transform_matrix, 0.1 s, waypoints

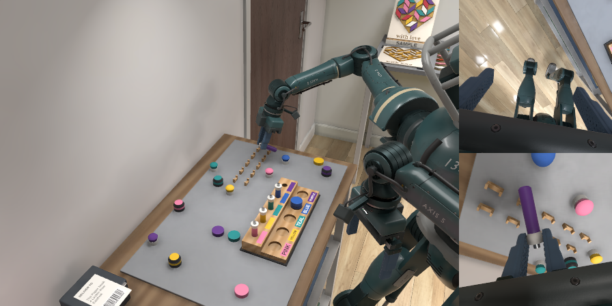R 339 -551 93, 27 -1 -96, -6 100 -3, 21. L 376 153 287, 0 0 -100, 0 -100 0, 110. Base. Camera 780 639 913, -22 -80 -56, -96 28 -3
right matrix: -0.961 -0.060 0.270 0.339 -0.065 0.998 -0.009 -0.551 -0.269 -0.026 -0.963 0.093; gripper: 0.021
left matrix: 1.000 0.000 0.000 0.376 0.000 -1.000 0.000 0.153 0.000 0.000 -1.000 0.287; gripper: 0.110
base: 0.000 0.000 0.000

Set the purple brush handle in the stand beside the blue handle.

right matrix: -0.916 -0.188 0.353 0.342 -0.183 0.982 0.046 -0.532 -0.356 -0.022 -0.934 0.103; gripper: 0.000
left matrix: 1.000 0.001 0.000 0.376 0.001 -1.000 -0.001 0.153 0.000 0.001 -1.000 0.287
base: 0.000 0.000 -0.001
